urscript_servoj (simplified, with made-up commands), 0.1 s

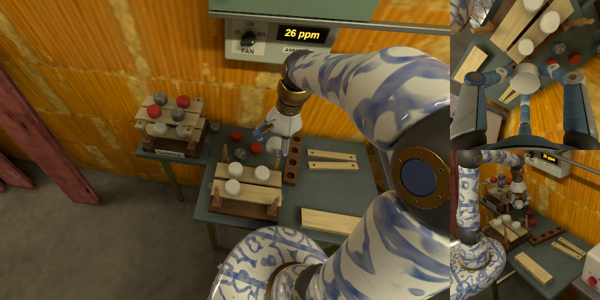R joints -28 6 -6 113 1 60 -2, 406 142 1056, 1 0 -100, 92 40 1, 49, tips 0 -32 146, 29 17 146, -28 17 146. Torso joints 543. Base. Head 18 55. Camera 9 173 1556, 55 17 -82, 30 -95 0
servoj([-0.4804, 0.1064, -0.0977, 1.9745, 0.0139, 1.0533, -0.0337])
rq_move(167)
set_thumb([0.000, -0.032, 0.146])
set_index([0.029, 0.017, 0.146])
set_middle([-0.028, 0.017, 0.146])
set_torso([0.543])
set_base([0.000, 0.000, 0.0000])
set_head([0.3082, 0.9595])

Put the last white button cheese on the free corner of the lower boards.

servoj([-0.5169, 0.0087, -0.0639, 2.1334, 0.0047, 1.0027, 0.0408])
rq_move(193)
set_thumb([0.000, -0.028, 0.145])
set_index([0.023, 0.014, 0.145])
set_middle([-0.023, 0.014, 0.145])
set_base([0.000, 0.000, 0.0001])
